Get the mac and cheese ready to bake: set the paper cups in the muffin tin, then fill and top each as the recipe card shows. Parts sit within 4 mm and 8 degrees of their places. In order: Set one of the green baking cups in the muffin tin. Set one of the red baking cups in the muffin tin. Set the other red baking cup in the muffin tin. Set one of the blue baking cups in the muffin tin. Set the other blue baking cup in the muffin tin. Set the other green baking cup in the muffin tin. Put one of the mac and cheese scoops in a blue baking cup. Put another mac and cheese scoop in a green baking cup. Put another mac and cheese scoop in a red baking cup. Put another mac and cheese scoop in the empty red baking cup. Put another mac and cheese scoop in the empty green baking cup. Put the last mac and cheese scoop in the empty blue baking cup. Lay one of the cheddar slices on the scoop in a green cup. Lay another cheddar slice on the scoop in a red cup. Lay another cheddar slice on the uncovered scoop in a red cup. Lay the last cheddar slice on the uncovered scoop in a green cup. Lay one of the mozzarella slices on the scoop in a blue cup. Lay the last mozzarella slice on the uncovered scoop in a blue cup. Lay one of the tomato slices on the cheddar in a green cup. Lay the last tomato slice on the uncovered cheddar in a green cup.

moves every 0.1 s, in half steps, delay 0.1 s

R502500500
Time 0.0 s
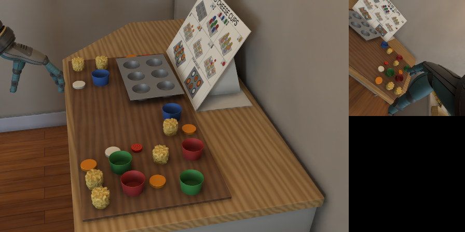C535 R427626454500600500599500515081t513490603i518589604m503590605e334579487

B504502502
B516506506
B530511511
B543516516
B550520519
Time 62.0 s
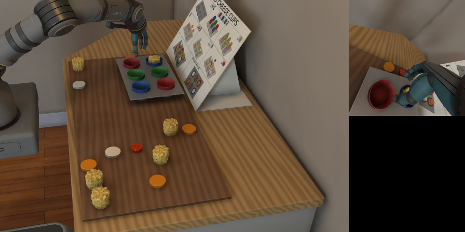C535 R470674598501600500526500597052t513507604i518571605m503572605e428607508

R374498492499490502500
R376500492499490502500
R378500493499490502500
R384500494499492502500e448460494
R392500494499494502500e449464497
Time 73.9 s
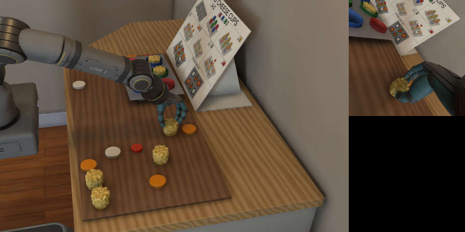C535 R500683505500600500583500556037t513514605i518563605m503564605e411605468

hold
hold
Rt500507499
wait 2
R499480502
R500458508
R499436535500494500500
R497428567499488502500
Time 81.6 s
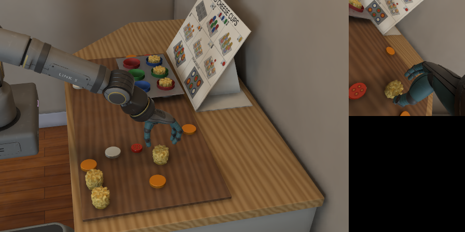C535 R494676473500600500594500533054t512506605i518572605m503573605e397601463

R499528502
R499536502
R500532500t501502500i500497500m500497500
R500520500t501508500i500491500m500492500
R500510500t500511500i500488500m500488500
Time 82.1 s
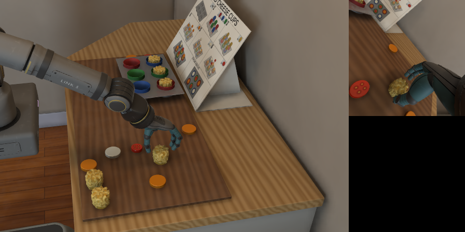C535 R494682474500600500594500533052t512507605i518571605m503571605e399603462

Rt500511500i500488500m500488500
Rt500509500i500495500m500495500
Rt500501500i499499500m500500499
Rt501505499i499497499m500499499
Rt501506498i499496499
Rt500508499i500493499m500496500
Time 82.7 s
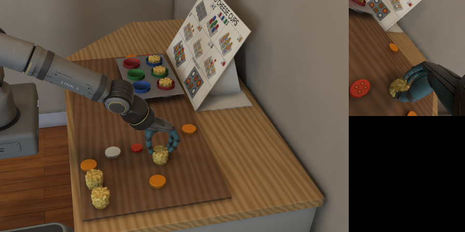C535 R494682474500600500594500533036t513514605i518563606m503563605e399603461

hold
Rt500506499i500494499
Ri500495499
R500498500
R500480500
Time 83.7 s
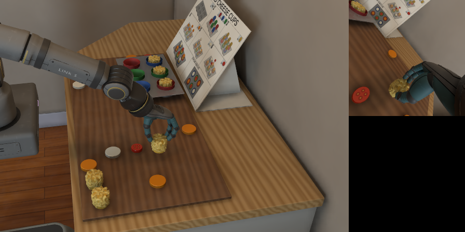C535 R493673479500600499593500536035t513514604i518561605m503561606e396599465

R472480623502472501500t501509499
R473490627500468500500
R471496627502466501500
R471498627500464500500t500508499m501497499
R471500627502462501500
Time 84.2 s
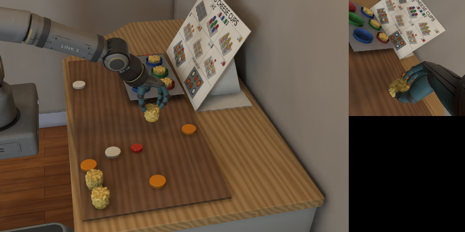C535 R487668505500600499584500555034t513514604i518561605m503561606e395594470

R471500627500460500500
R471500627502460501500
R471500627500462500500
R471500627500462500500
R471498627500462500500
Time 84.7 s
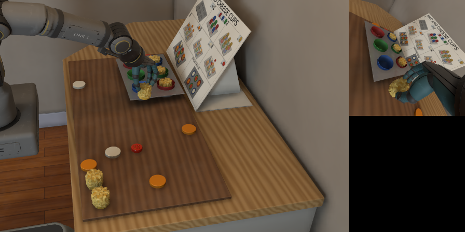C535 R480668533500600500564500577035t513514604i518561605m504562606e402594475

R471498625502462501500e556518531
R473498625502464501500e558520538
R471500625502466501500e558520546
R471500627500470500500e553520557
R472500621500474500500e548518562
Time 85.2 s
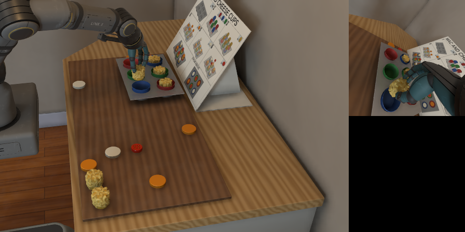C535 R474668562500600500540500592035t512514604i518561605m504562606e414597483

R474500613500478500500
R476502599502484501500
R479504586502490501500
R484508568
R488510553501498498500
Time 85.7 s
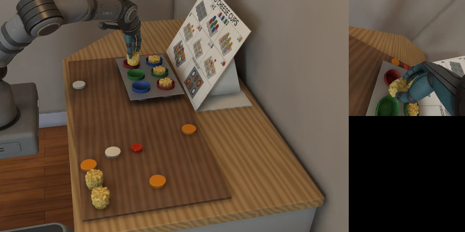C535 R468669586500600499525501597035t512514604i518561605m504562606e422601497

R490512537
R494512521
R497508510t501508499i499495499
hold
hold
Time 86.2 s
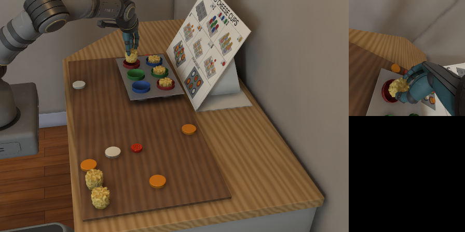C535 R466671594500600499524501597035t513514604i518561605m504562606e424602503

hold
hold
hold
R501498496
hold
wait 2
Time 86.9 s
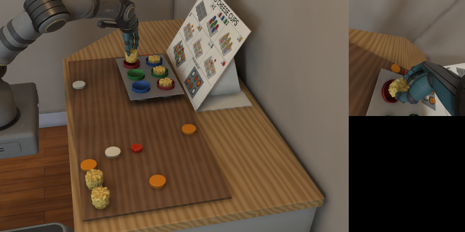C535 R466671594500600500524500597035t513514604i518561605m504561606e424602503

R499516498
R499532498
R498542499
R498538499t501506500i500496500m500497499
R498526499t500502500i500499500m500499500
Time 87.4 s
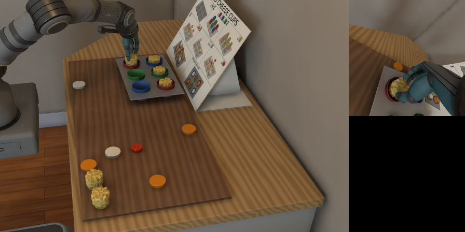C535 R466677594500600500524500597035t513514604i518561605m504561606e425603504

R501514498t500499500i500501500m500501500
Rm500502500
Rt500498500i500502500m500502500
R501500498t500497500i500504500m500504500
Rt500495500i500506500m500507500
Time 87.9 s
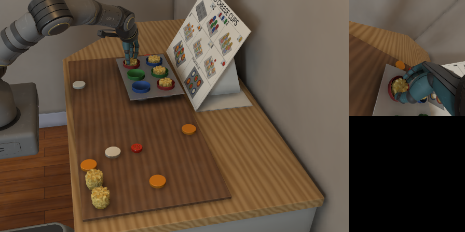C535 R466679594500600500524500597039t513512605i518563605m504563606e426604504

Rt500497500m500505500
Rt500499500
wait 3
R501482490
R502466476
R506462438500506500500
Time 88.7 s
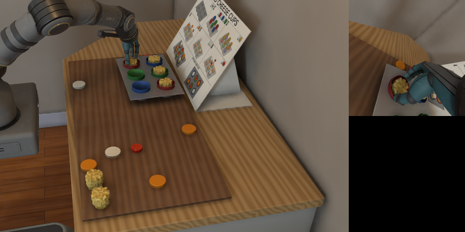C535 R466679594500600500524500597047t513509605i518568605m504569606e426604504

R511474402502514501500t500498500i500503500m500502500
R513486373500522500500t500497500i500504500m500504500
R511492364499528502500
R507496363499532502500e433472424
R507500363499536502500
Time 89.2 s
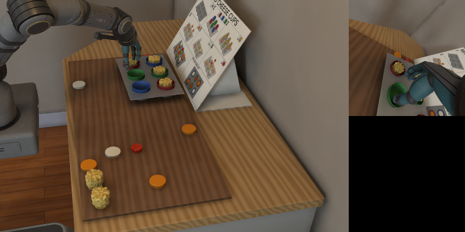C535 R468674573501600500535500594052t513507605i518572605m503572606e417597490

R503500362499538502500
R501500362499540502500
R499500363499542502500
R498500365500544500500
R495500368498544499500
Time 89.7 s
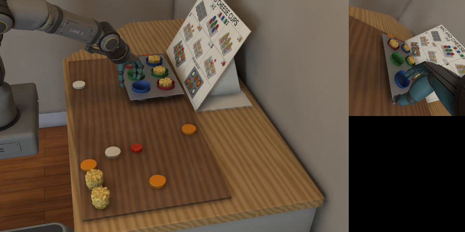C535 R468673543500600500560499580053t513507605i518572605m503573606e399591477

R493500370498544499500
R491500369499542502500
R489500369499542502500
R488500366499542502500
R484500365498544501500
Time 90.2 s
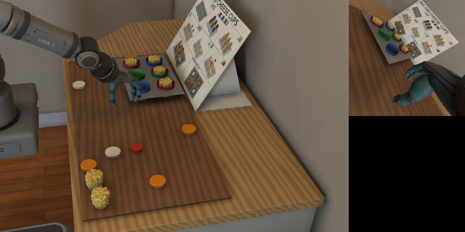C535 R466673514500600501583499555053t513507605i518572605m503573606e382589473

R482500365498542501500
R479500366498540499500
R477500368500538500500
R477500368500536500500
R476500372499532502500
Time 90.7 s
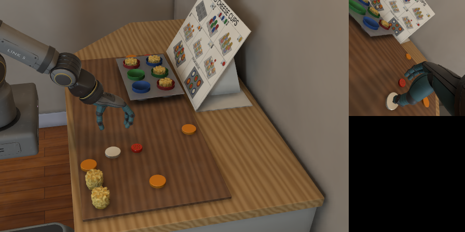C535 R462673484501600500596499527053t513507605i518572605m504573606e369589472

R474500377498528501500
R475502392498520501500
R477504405498512499500
R481508425
R485510440500502500500
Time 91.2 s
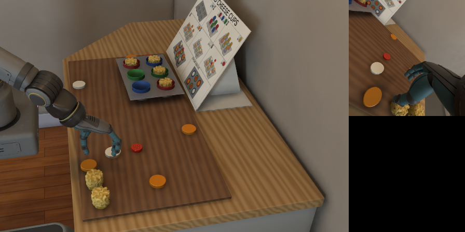C535 R457673460500600500600500508053t513507605i518572605m504573606e362592469

R490512458
R495510474
R499508487
hold
hold
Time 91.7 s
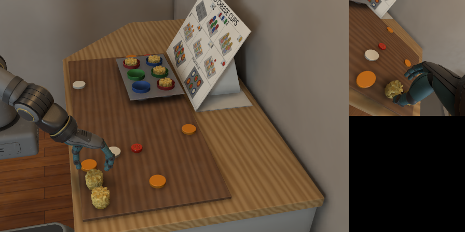C535 R454676448500600500600500507053t513507605i518572605m504573606e360596464

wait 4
R501500502
hold
hold
hold
R501514502
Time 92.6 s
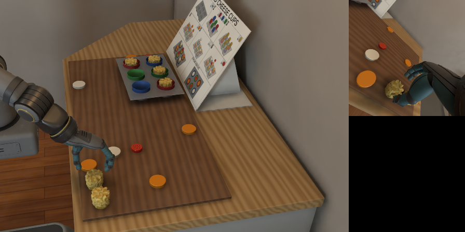C535 R454676449500600500600500507053t513507605i518572605m504573606e360596464

R501528502
R501534502
R502530501t500502500i500497500m500497500
R502520501t500508500i500492500m500491500
R502512501t500512500i500488500m500488500
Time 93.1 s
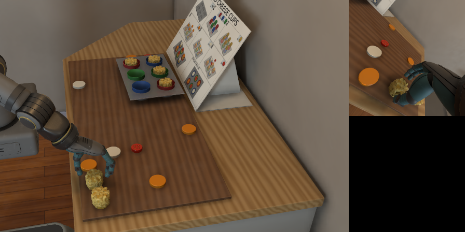C535 R454682449500600500600500507051t513507605i518571605m504571606e362597463

Rt500511500i500489500m500488500
Rt500505500i500495500m500494500
Rt500501499i499498499m500499499
Rt500506499i499497499m500499499
Rt500507499
Rt500508499i500495499m500497499
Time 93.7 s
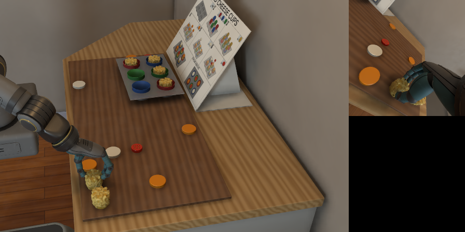C535 R454683449500600500600500507035t513514605i518562605m503562606e362597462

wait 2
R501478502
R502456509500498500500
R507434537500492500500
R511430569500486500500
R517442602500478500500
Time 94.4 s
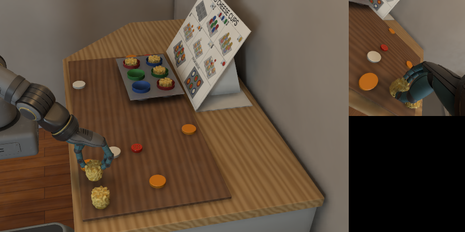C535 R454675452500600500600500510035t512514605i518562605m503562605e361595465

R518462621499472502500
R520480629499466502500
R519492633502462501500
R519498633502460501500
R519500631502458501500
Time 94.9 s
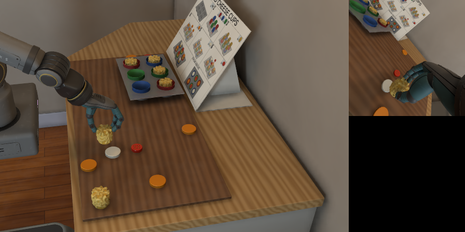C535 R458668479500600499595500532035t512514605i518562605m503562605e362591470

R520500629500458500500
R520500629502458501500
R518500627502458499500
R518500627502456499500
R518500627502456501500
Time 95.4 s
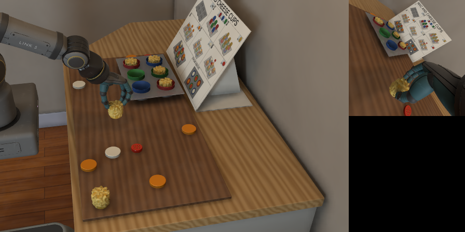C535 R462668508500600499579500561035t512514605i518562605m503562605e373591469

R520498629500456500500
R520498629500458500500
R519498631501460498500
R519500631502462499500
R519500631502464501500
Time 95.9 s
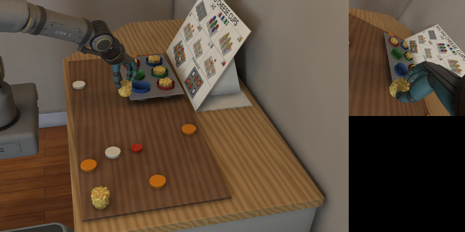C535 R466668537500600499555501583035t512514605i518562605m503562605e392592472

R518500627502468501500
R518500621500472500500
R518502606501480498500
R515504593501488498500
R514508574
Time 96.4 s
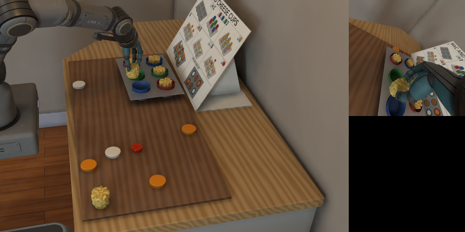C535 R470669564499600499536501593035t512514605i518562605m503562605e411595483

R509510558
R506514539
R504514524
hold
hold
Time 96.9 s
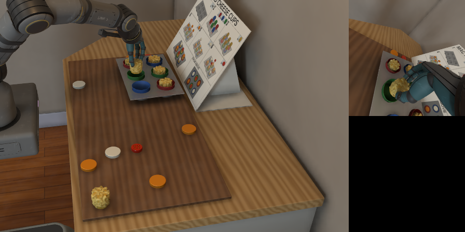C535 R471671574500600499535501594035t512514605i518562605m503562605e418598492

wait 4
R499498498
hold
hold
R501500498
hold
hold
R500516500
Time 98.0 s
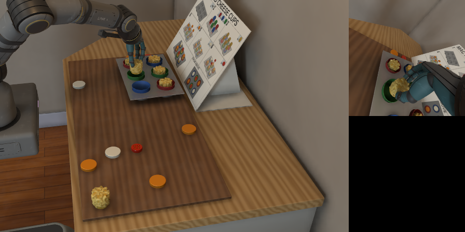C535 R471672574500600500535500594035t512514605i518562605m503562605e418598492

R498532499
R498542499
R498538499t501506500i500497500
R500526500t500502500i500499500m500499500e514514495
R500514500t500499500i500501500m500501500e510510494
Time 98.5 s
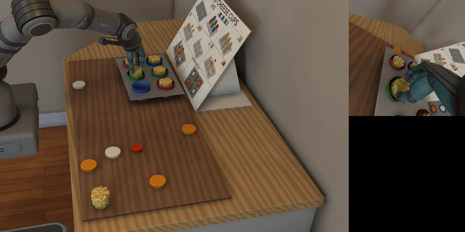C535 R471678574500600500535500594035t513514605i518562605m503562605e420599493

Rt500499500i500501500m500502500e505506495
R501502498t500498500i500502500m500502500
Rt500497500i500503500m500504500
Rt500496500i500505500m500506500
hold
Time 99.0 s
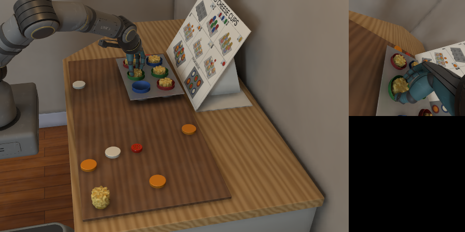C535 R471680574500600500535500594042t512511605i518565605m503566606e421601492

Ri500503500m500502500
hold
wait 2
R500482494
R499468479
R496464443502504501500
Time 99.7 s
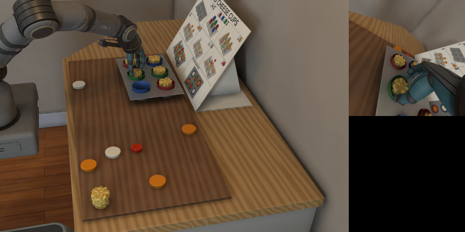C535 R471678574500600500535500594047t512509605i518569605m503569606e421600492

R492474405502510501500t500498500i500503500m500503500
R490486380500518500500t500497500i500504500m500504500
R489492371499522502500
R489498369499526502500
R490500367499528502500
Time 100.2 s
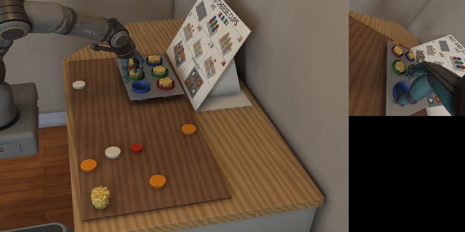C535 R469674552500600500545500589053t512507605i518572605m503573606e409596479

R490500367499532502500
R491500369499534502500
R491500369499534502500
R491500369498534499500
R489500369498536499500
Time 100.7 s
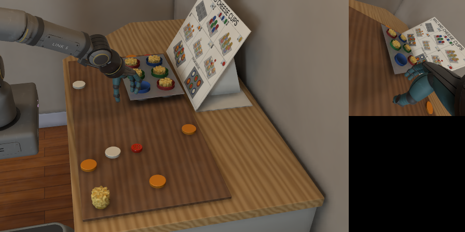C535 R467674523500600501565499576054t512506605i518572605m503573606e391593468

R489500369500536500500
R489500369499536502500
R491500369499536502500
R491500369498536501500
R491500371498536501500
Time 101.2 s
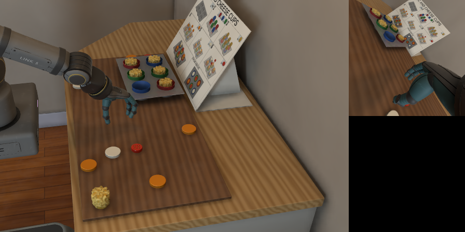C535 R464674493500600501584500555054t512506605i518572605m503573606e375594464

R491500371500534500500
R491500369500532500500
R491500369500530500500
R491500371498530501500
R491500376498526501500
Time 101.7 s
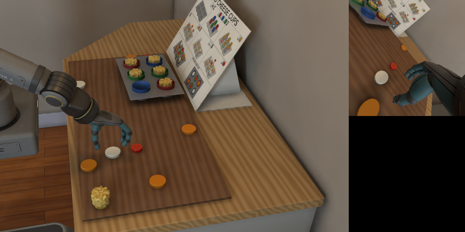C535 R462674464500600501595499532054t512506605i518572605m503573606e367596462

R491500384498522501500
R494502397500514500500
R494504412500508500500
R496506429
R497508441
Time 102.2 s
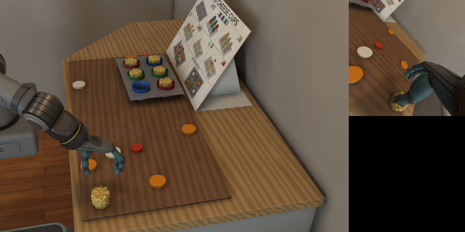C535 R460674442500600501598500520054t512506605i518572605m503573606e366601458

R498510460
R500510475
R501508488
hold
hold
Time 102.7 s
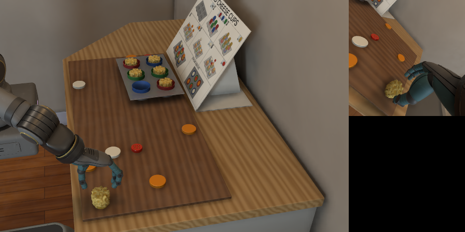C535 R460676433500600501598500520054t512506605i518572605m503573606e366605454

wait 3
R501500502
hold
R501500502
hold
hold
R501514502
R501528504
R501534504
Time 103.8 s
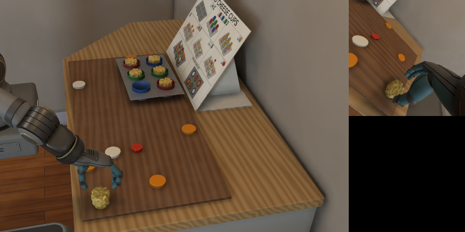C535 R460677434500600500598500520054t512506605i518572605m503573606e366605454

R501530502t500501500i500497500m500497500
R502520501t500507500i500491500m500491500
Rt500510500i500488500m500488500
R500504500t500510500i500489500m500488500
Rt500509500i500495500m500494500
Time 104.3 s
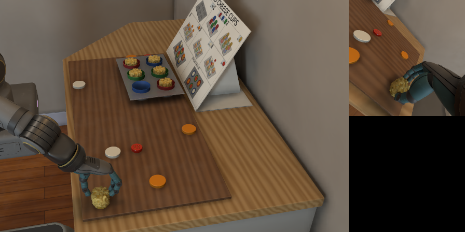C535 R460683434500600500598500520038t512513605i518563605m503563606e367607453

Rt500501499i499499499m500500499
Rt501505499i499497499m501499499
Rt501506499i499495499m501498499
Rt501507499m500497499
Rm500496499
hold
Rt500507499i500495499
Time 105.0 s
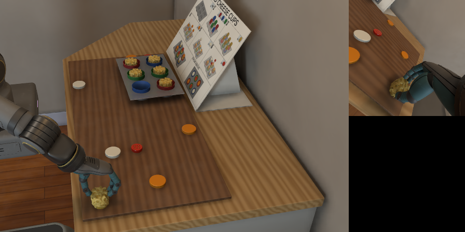C535 R460683434500600500598500520035t513514605i517562605m503562605e367607453

R501496502
R501480502e495496505
R502458509e491486512
R506438533498496499500e490474522
R512430565498490499500
R516442597500482500500
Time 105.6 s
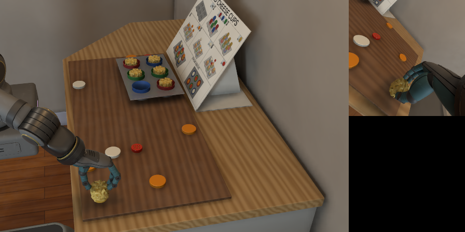C535 R460677436500600500598500520035t513514605i518562605m503561605e366605455

R517460616502478501500
R519480625502474501500
R520490627500472500500
R520496627500468500500
R520498627500466500500
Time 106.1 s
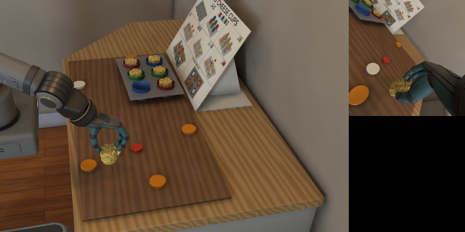C535 R463668460500600500593500536035t513514605i518562605m503561605e366598461

R518500627502466501500
R518500627502466501500
R518500629502466501500
R520500629500464500500
R520500627500466500500
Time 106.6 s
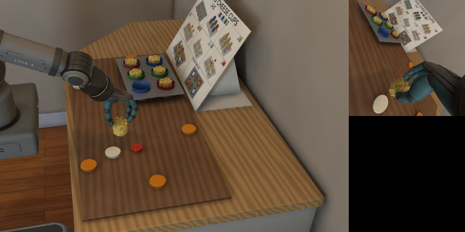C535 R467668488500600500581500559035t513514605i518562605m503561605e374596462

R520500627500466500500
R518498627502468501500
R518498627502468501500
R518500627502470501500
R519500625501472498500
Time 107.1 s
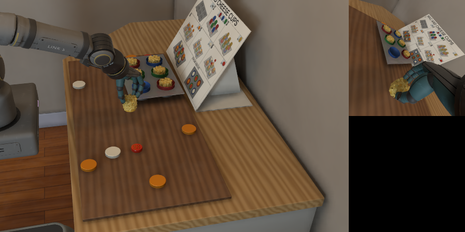C535 R471668514500600500565501576035t513514605i518562605m503561605e389595466

R518500621501476498500
R516500612501480498500
R515502601500486500500
R512506586500490500500
R510508571
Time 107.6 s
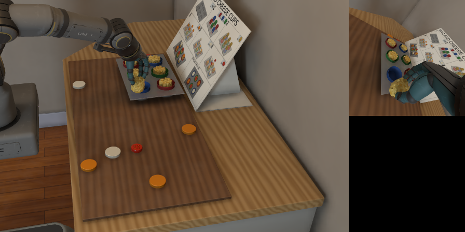C535 R475668543500600499548501588035t513514605i518562605m503561605e405596475

R509510554
R507512537
R503512521
R502510509
hold
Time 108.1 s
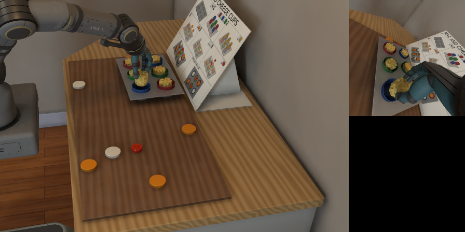C535 R477671554500600499546501589035t513514605i518562605m503561605e412597482

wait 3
R500498500
hold
R498498499
hold
hold
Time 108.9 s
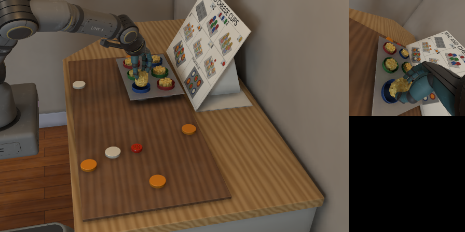C535 R477672555500600500546500589035t513514605i518562605m503561605e412597482

hold
R501516498
R501532498
R498542499
R500536500t499505500i500497500m500498500
R500526500t500502500i500499500m500499500
